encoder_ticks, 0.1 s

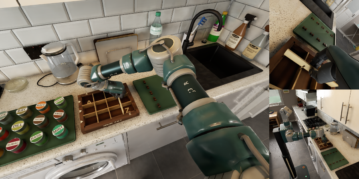R joints 92 14 -115 80 -99 103 -25, 555 -89 970, -2 -5 -100, 0 -100 5, 0, tips 16 40 124, 23 55 125, 6 55 125, -10 42 57, -22 41 52. Torso joints 788. Base. Head -20 49. Camera 128 -29 1507, 62 -23 -75, -34 -94 0
3090,2205,739,2954,916,3218,1765,0,16,40,124,23,55,125,6,55,125,-10,42,57,-22,41,52,788,0,0,2048,1820,2601

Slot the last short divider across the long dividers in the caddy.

3086,2198,739,2947,916,3218,1766,0,16,45,122,23,52,124,6,52,122,-10,43,56,-21,41,51,788,0,0,2048,1820,2601
